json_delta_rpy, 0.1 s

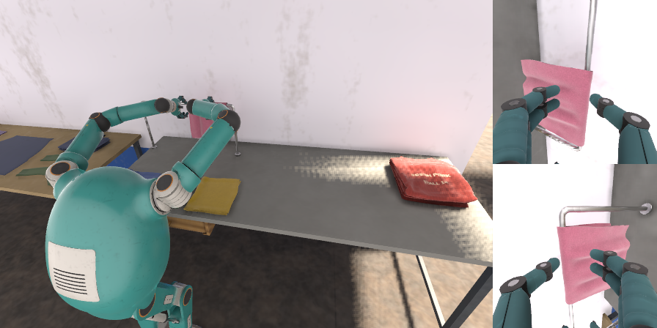R 733 -140 1158, 91 0 -41, -41 0 -91, 45, tips 0 -31 146, 12 30 147, -12 31 147. L 737 31 1155, 91 1 -41, 41 0 91, 44, tips 0 31 146, 12 -30 146, -12 -30 147. Base. Camera -531 -678 1683, 80 23 -55, 24 -97 -6

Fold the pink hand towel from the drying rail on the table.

{"right": {"position": {"x": 3.1, "y": -0.6, "z": 1.8}, "rotation": {"roll": 0.1, "pitch": -0.6, "yaw": 0.2}, "grip": 0.35}, "left": {"position": {"x": 3.2, "y": -0.6, "z": 1.2}, "rotation": {"roll": 0.1, "pitch": -0.6, "yaw": 0.0}}}
